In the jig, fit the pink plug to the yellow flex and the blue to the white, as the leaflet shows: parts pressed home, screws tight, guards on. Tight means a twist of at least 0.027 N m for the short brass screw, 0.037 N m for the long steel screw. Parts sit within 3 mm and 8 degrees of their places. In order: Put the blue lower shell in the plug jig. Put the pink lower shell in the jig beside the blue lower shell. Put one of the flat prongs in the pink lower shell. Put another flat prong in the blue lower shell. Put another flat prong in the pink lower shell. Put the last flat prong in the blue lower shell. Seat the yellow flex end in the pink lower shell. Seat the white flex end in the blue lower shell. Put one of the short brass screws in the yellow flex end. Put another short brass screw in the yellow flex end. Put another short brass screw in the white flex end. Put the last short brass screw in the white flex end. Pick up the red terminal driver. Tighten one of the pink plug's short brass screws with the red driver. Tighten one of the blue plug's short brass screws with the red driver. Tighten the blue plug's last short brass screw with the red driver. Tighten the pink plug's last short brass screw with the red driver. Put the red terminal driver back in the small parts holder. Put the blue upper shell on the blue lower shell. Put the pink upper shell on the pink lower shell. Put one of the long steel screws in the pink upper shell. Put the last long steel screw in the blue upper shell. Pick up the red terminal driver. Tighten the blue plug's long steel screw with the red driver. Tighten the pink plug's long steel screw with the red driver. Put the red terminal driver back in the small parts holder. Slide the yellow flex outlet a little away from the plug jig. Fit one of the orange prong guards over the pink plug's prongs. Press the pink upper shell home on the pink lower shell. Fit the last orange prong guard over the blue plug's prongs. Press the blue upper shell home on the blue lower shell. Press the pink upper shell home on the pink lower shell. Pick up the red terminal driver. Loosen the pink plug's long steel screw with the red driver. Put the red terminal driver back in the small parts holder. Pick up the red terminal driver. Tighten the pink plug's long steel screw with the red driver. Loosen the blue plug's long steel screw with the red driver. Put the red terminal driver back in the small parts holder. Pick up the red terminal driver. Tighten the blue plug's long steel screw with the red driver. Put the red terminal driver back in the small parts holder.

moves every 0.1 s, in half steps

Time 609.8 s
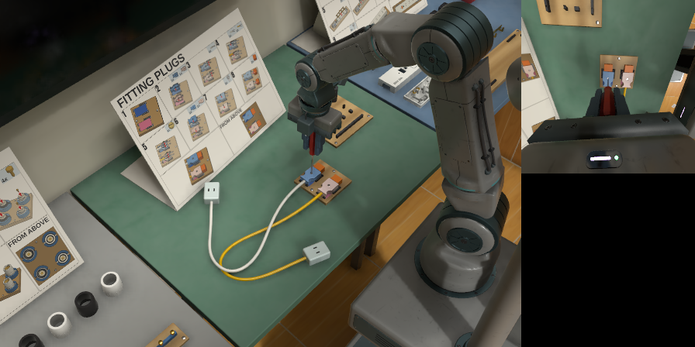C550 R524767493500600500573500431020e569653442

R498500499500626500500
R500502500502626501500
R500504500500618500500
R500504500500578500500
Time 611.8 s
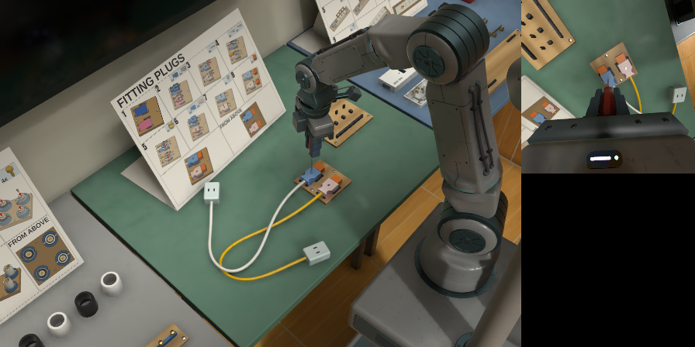C550 R523768493500600501532501405020e568654441

R500502500498372499500
R500502500500372500500
R501502498500372500500
R501502498500372500500
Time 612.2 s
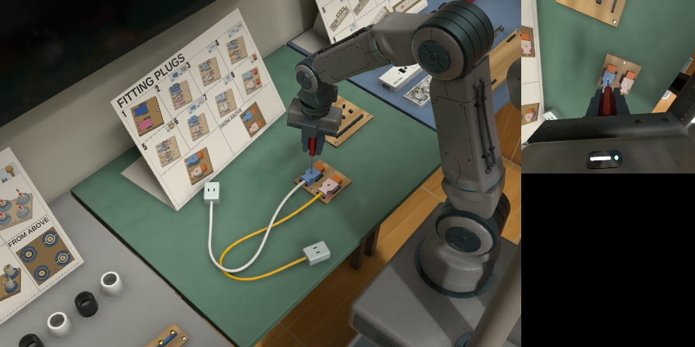C550 R524768493500600501594501465020e570653443

R500502500500372500500
R500502500498372499500
R500502500499372497500
R500502500501372498500
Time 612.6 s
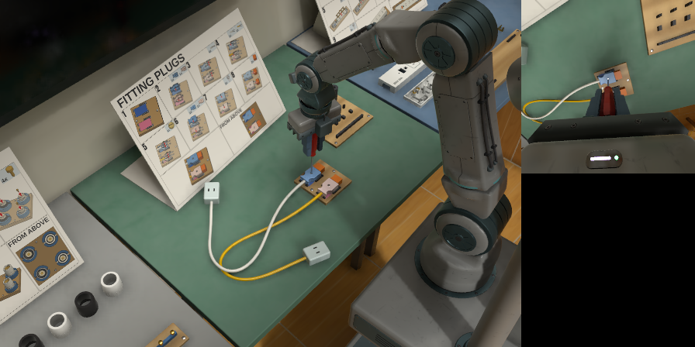C550 R524768493500600501585500552020e571653445

R500502500500372500500
R502502501500382500500
R500498500
R500494500500494500500
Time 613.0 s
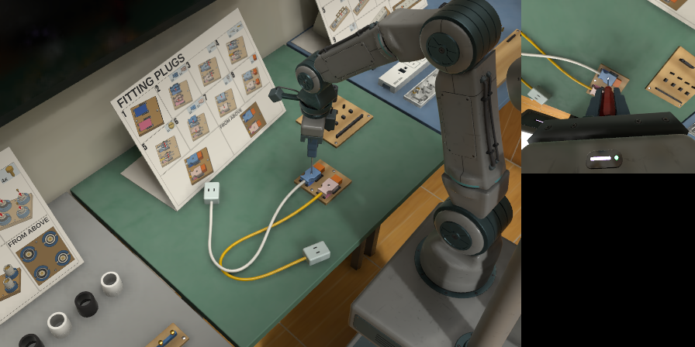C550 R524768493499600501517499599020e573653446

R500492500500558500500
R500496500500600500500
R500498500500622500500
R500500500500626500500
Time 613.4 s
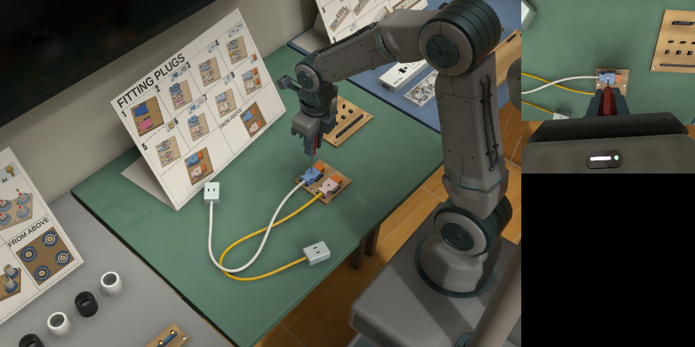C550 R524767493500600501569499573020e572653445

R500500500500626500500
R500500500499626502500
R500500500499626502500
R500500500500626500500
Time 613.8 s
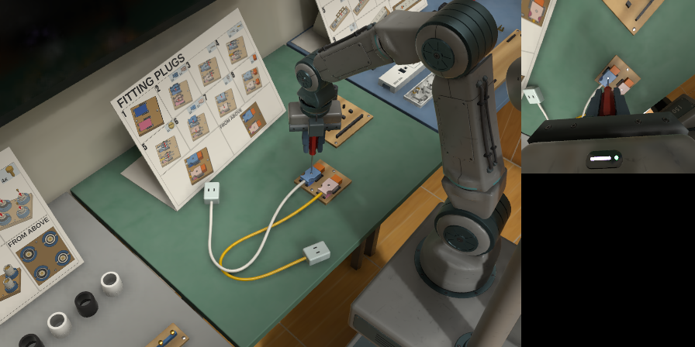C550 R524767493500600501600500492020e571653443

R500500500500626500500
R500500500500626500500
R500498500500626500500
R500500500500626500500
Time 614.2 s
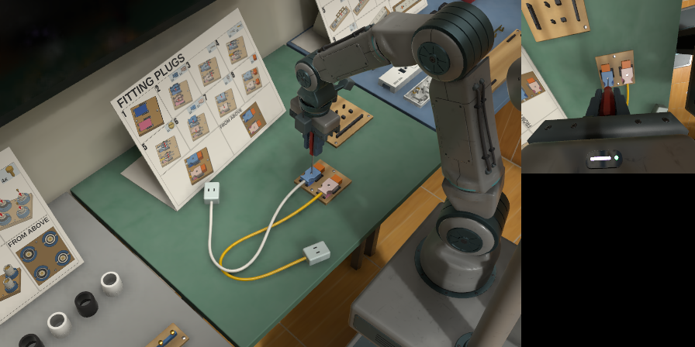C550 R524767493500600500556500417020e569653442

R498502499500626500500
R500504500500618500500
R500504500500578500500
hold
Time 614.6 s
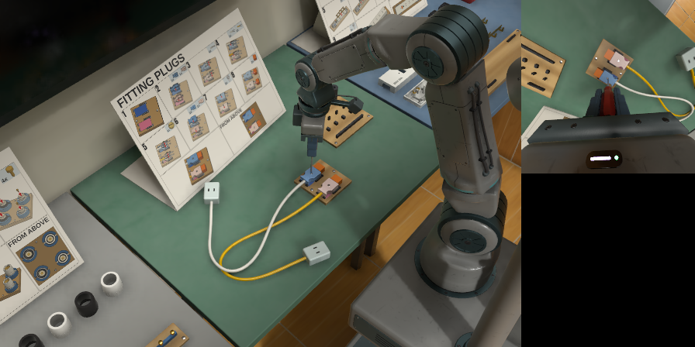C550 R523768493499600500486500401020e567654440

R503502503
R503502505500500500500
R499502502
R497502497
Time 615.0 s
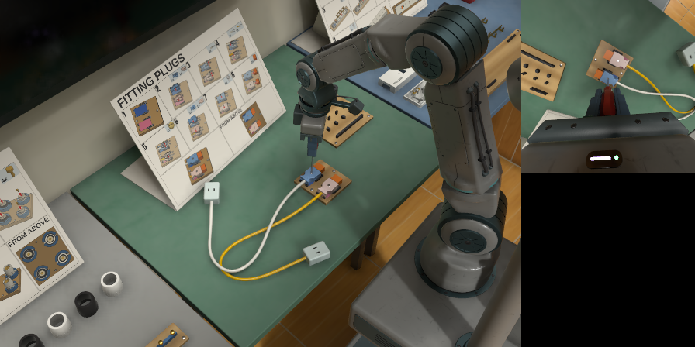C550 R524768494499600500480499402020e567654441

R499502497503490499500
R501502498500482500500
hold
R500502500498494499500
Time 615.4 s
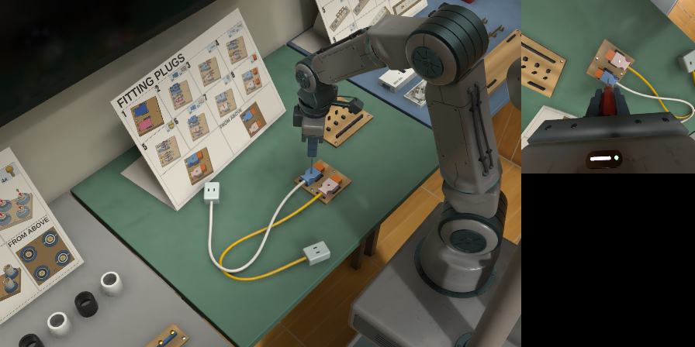C550 R524768494500600500488500401020e567654441

R500502500500498500500
hold
hold
R500502500500450500500
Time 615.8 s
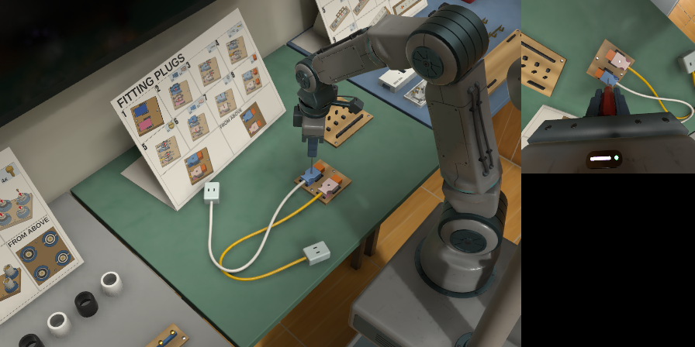C550 R524768494500600501488501401020e567654441

R500502500500400500500
R500502500498376499500
R500502500498374499500
R500502500498372499500
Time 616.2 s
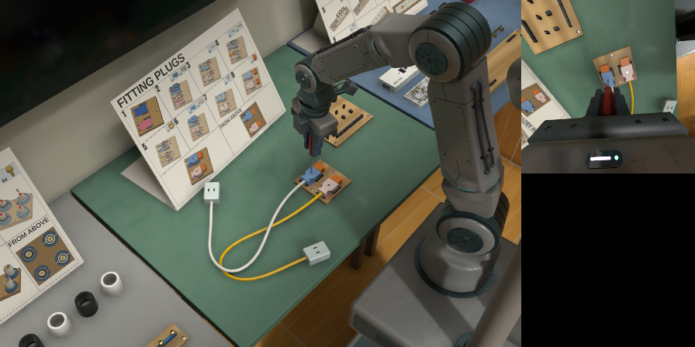C550 R523768493500600501561500421020e569654442

R501502498500372500500
R500502500500372500500
R500502500500372500500
R500502500498372499500
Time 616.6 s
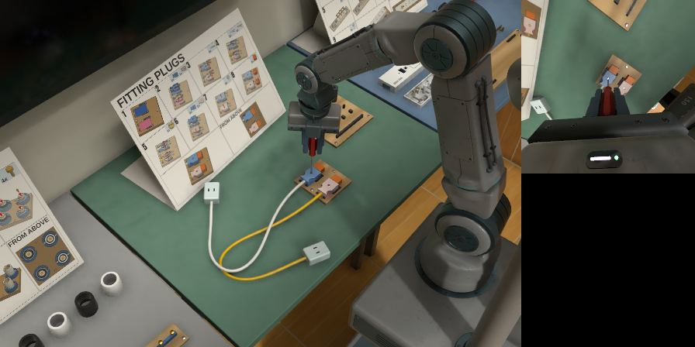C550 R523768493500600501600500498020e571653444

R500502500498372499500
R500502500500372500500
R500502500500372500500
R500502500500372500500
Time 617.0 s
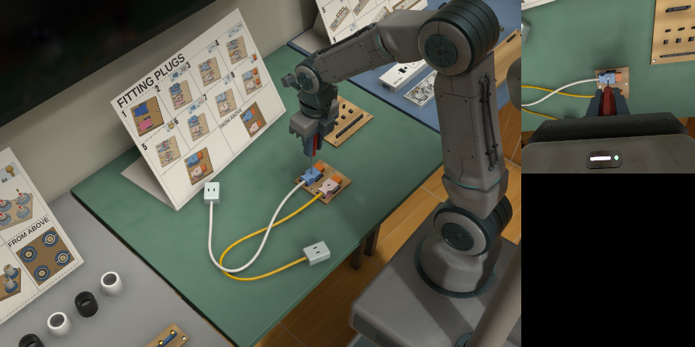C550 R524768493500600501564499577020e572653446

R500502500500382500500
R500498500500432500500
R500494500500492500500
R500492500500556500500
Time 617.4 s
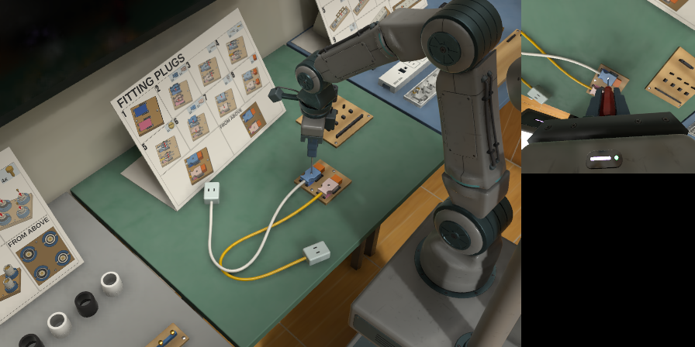C550 R524768493500600501518499598020e574653446

R500494500500600500500
R500498500500622500500
R500500500500626500500
R500500500499626502500
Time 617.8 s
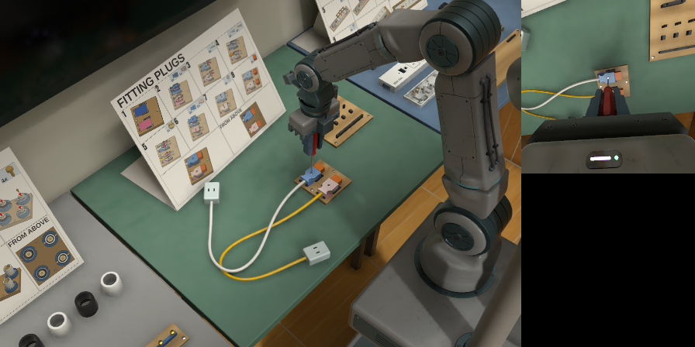C550 R524767493500600501583499555020e572653445

R500500500499626502500
R500500500500626500500
R500500500500626500500
R500500500500626500500
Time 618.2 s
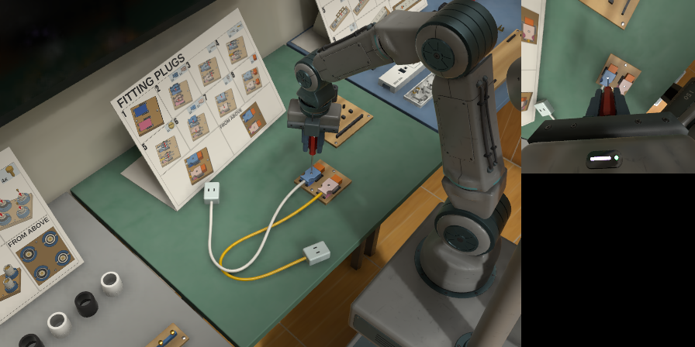C550 R524767493500600501598500481020e571653443

R500500500500626500500
R500500500500626500500
R500500500500626500500
R500502500500628500500
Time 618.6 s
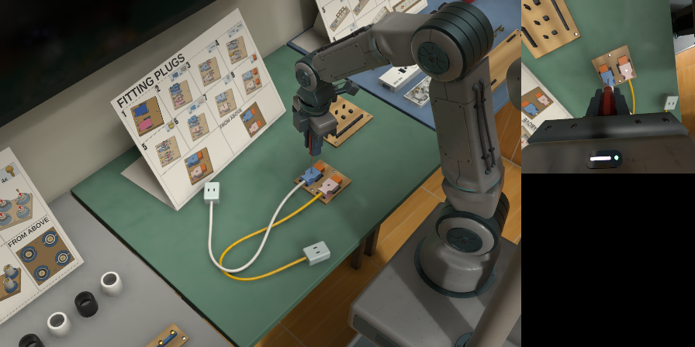C550 R524767493500600500536500407020e569653442

R500502500502620501500
R500504500502576501500
R500504500500530500500
R501502504
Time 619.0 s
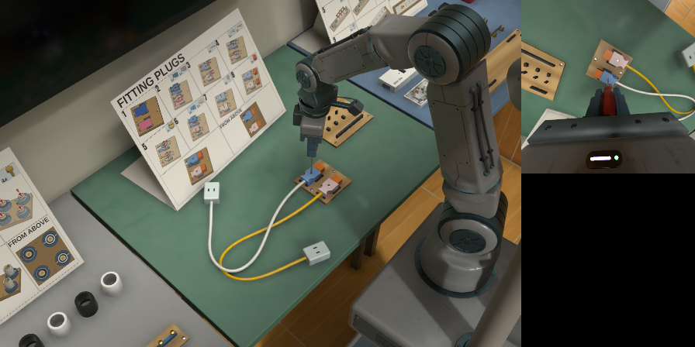C550 R523768493500600500480500402020e568654441

R503502505
R502502501
R499502496
R499502497501490498500
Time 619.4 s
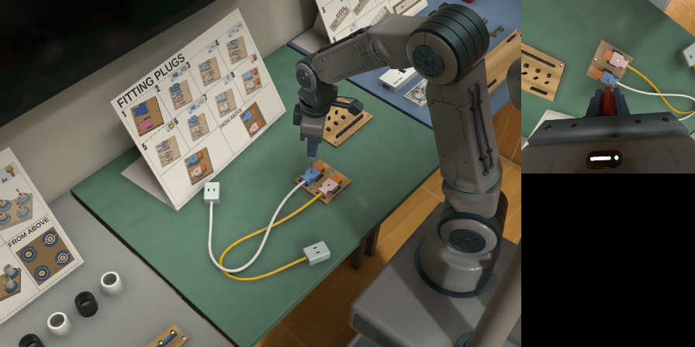C550 R524768494500600500480500402020e567654441

R498502499500482500500
R500502500499486502500
hold
hold
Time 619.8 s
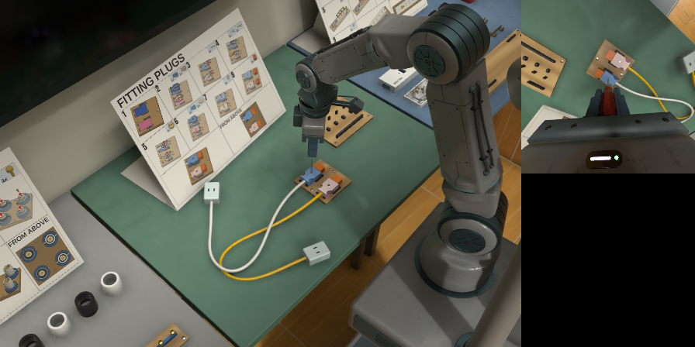C550 R524768493500600501488501401020e568654441

hold
R500502500500450500500
R500502500500400500500
R500502500498374499500
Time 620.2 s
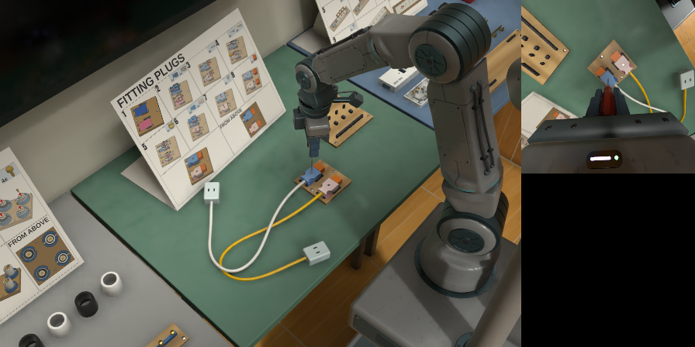C550 R524768493500600501521501402020e568654442

R498502499498374499500
R498502499498374499500
R500502500500372500500
R500502500500372500500
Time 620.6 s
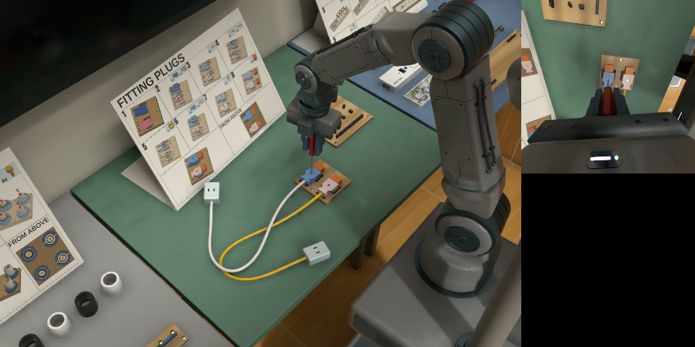C550 R523768493500600501589500455020e570653444

R500502500498372499500
R500502500498372499500
R501502498498372499500
R501502498500372500500
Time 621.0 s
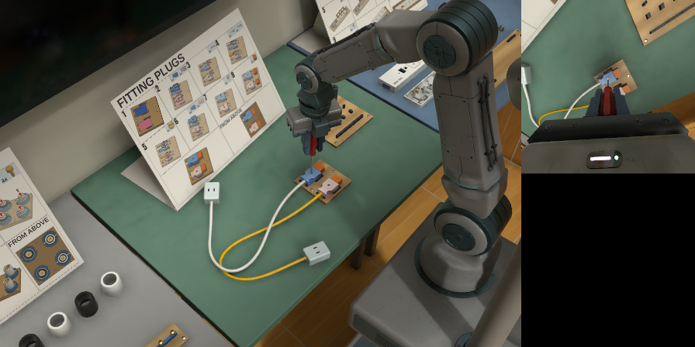C550 R524768493500600501591500542020e572653445

R501502498500372500500
R500502500498372499500
R500502500498382499500
R500498500
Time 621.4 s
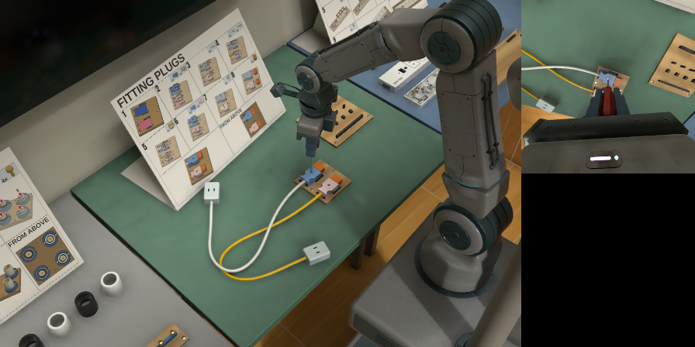C550 R524768493500600501525499597020e574653447

R500494500500494500500
R500494500500558500500
R500496500500600500500
R500498500500622500500
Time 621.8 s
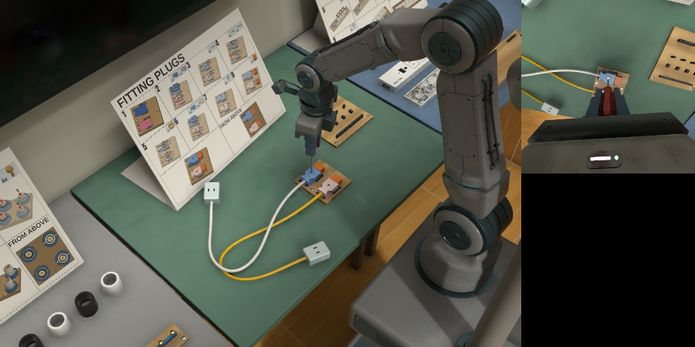C550 R524767493500600501551499586020e573653446

R500498500500626500500
R500500500500626500500
R500500500500626500500
R500500500500626500500
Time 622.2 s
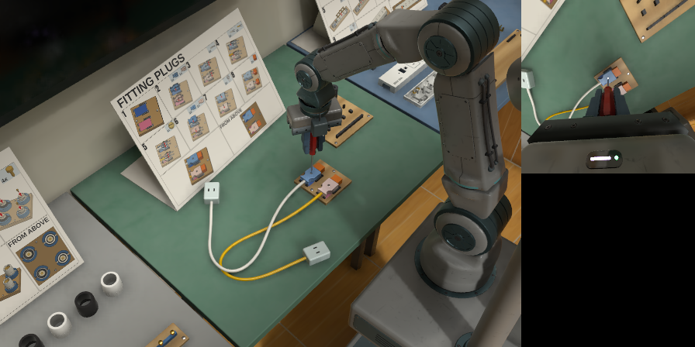C550 R523767493500600501599500514020e572653445

R500498500500626500500
R500500500500626500500
R500500500500626500500
R500500500502626501500
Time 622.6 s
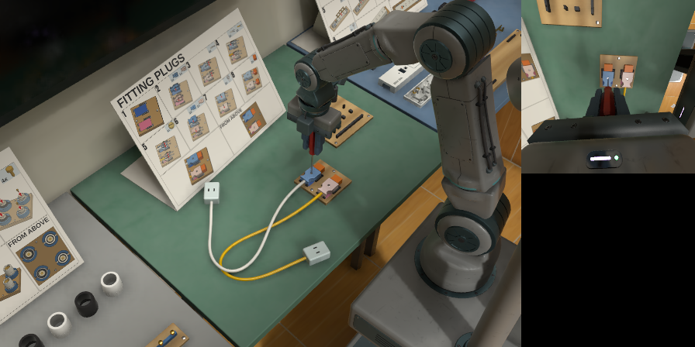C550 R523767493500600500580500440020e570653443

R500500500502626501500
R500502500500626500500
R500502500500618500500
R500504500500578500500
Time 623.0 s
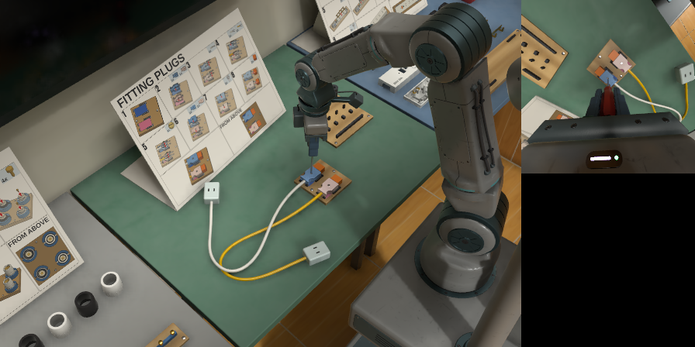C550 R523767493500600500494500400020e568654441

hold
R501504503500506500500
R503502505
R501502503
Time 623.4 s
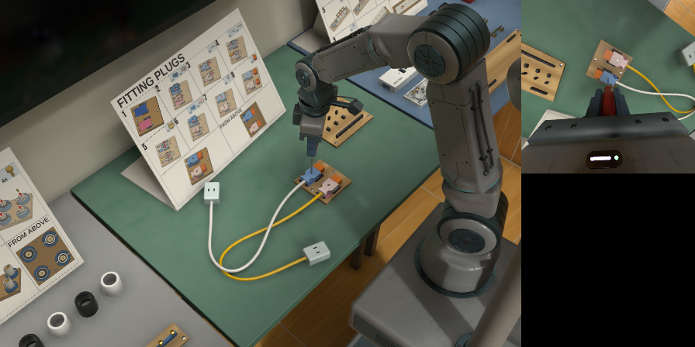C550 R523768493500600500480500402020e568654441

R499504497500498500500
R499504497502490501500
R501502498500482500500
R500502500500484500500
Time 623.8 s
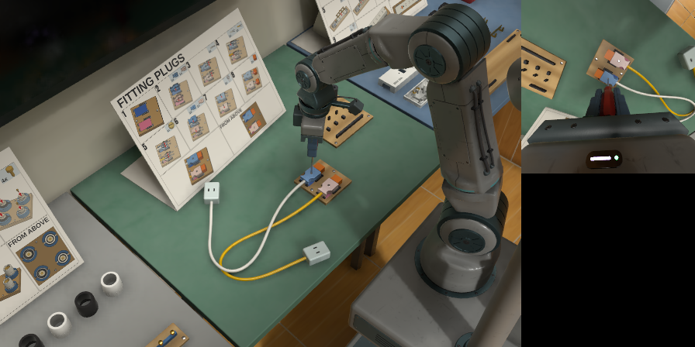C550 R524768493500600501486501401020e568654441

hold
hold
R500502500500450500500
R500502500498400499500
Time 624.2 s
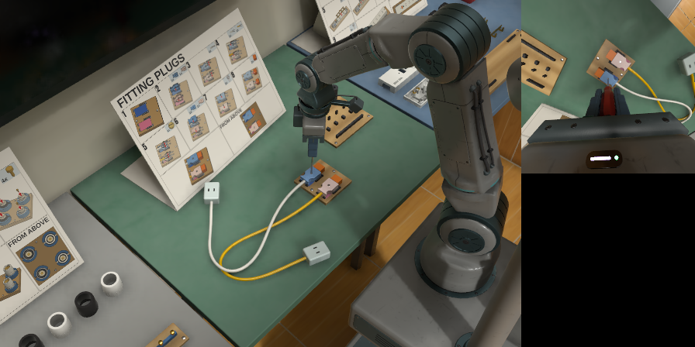C550 R524768493500600501500501400020e568654442

R500502500498374499500
R500502500500374500500
R501502498500372500500
R500502500500372500500
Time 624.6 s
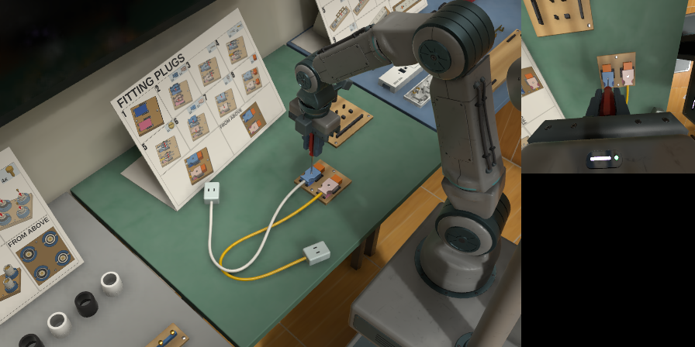C550 R524768493500600501577501436020e570653443

R500502500498372499500
R500502500498372499500
R500502500500372500500
R501502498500372500500
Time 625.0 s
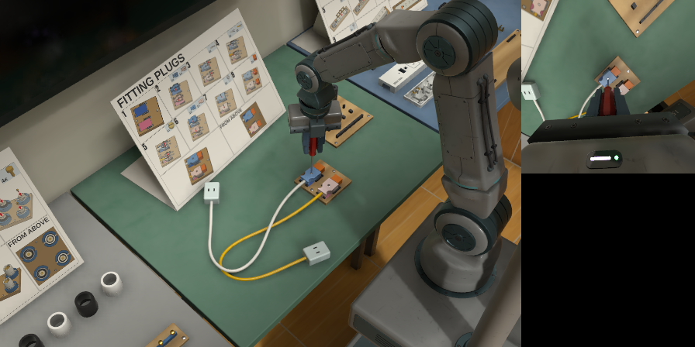C550 R524768493500600501598500520020e572653445

R501502498500372500500
R500502500500372500500
R500502500500372500500
R500502500501380498500
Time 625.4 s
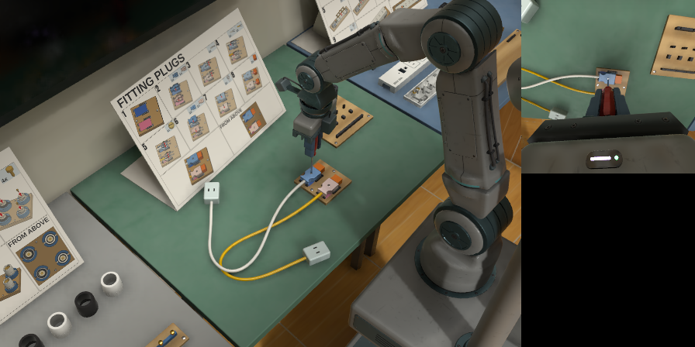C550 R524768493499600501545500589020e574653447

R500498500
R500494500500492500500
R500492500500556500500
R500494500500600500500
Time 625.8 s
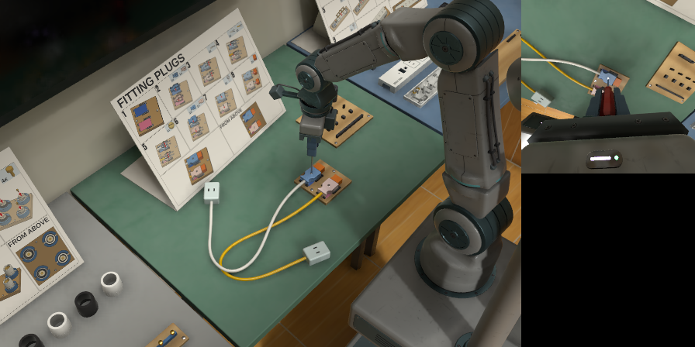C550 R524767493500600501532499595020e574653446

R500498500500622500500
R500500500500626500500
R500500500499626502500
R500500500499626502500
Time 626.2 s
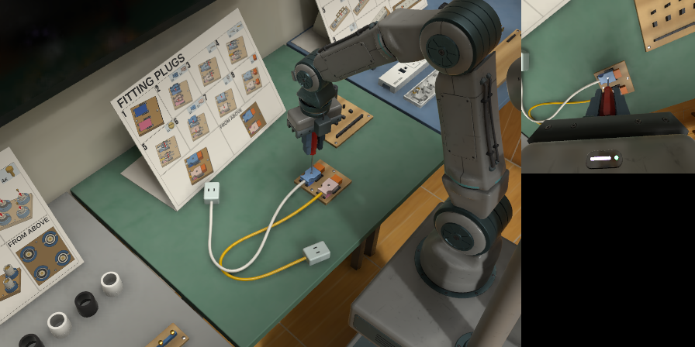C550 R524767493500600501589499546020e573653445

R500500500500626500500
R500500500500626500500
R498500499500626500500
R501500498500626500500
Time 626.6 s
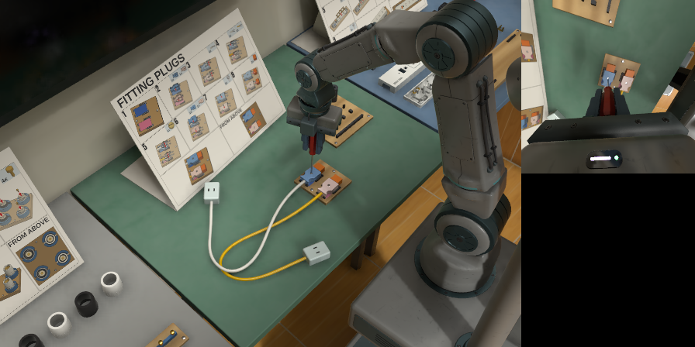C550 R524767493500600501586500449020e571653444

R500500500500626500500
R500500500500626500500
R498500499500626500500
R498502499502618501500
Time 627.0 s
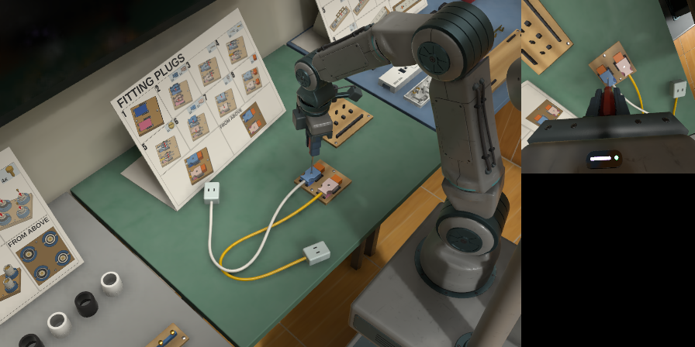C550 R523767493500600500514500401020e569653442

R500504500502578501500
R502504501
R503504503500506500500
R503502505
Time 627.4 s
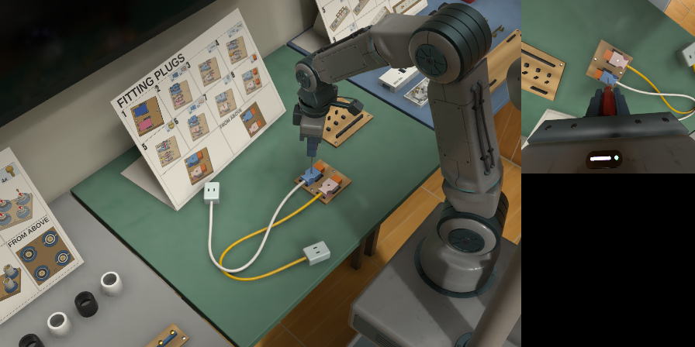C550 R524768493500600500480500402020e568654441

R501502503
R499504497500498500500
R499504497500490500500
R498502499500482500500
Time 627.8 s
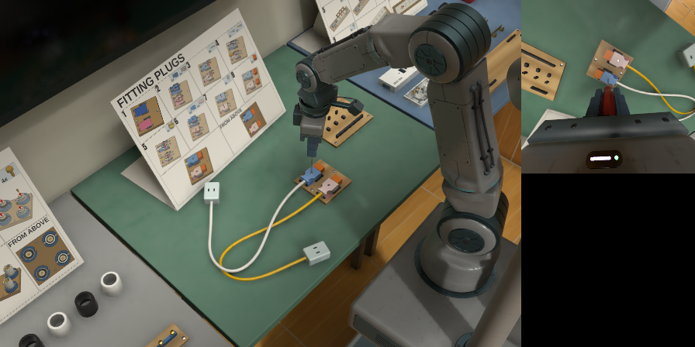C550 R524768493500600501482501402020e568654442

R500502500500484500500
hold
hold
hold
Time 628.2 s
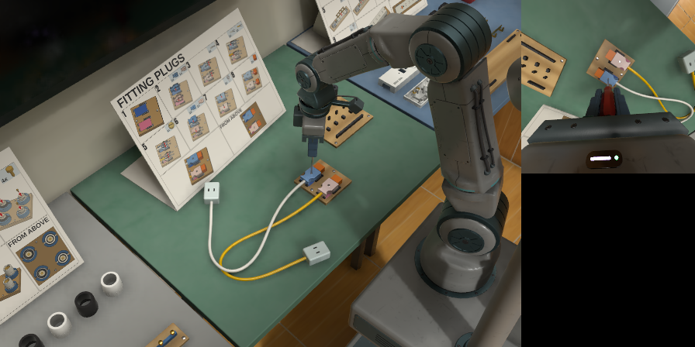C550 R524768493500600501488501401020e568654442

R500502500498450499500
R500502500498400499500
R500502500500374500500
R501502498500374500500
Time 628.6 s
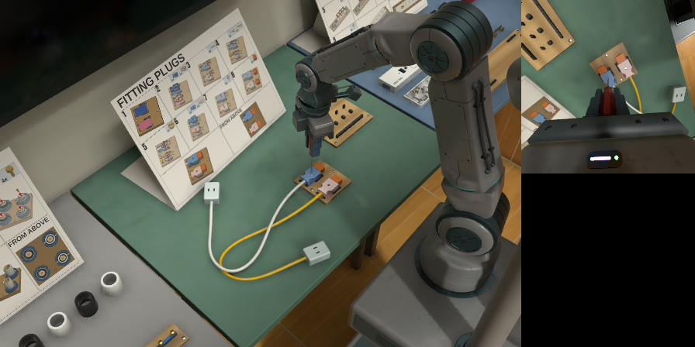C550 R524768494500600501542501409020e569653443

R500502500500372500500
R500502500498372499500
R500502500498372499500
R501502498500372500500
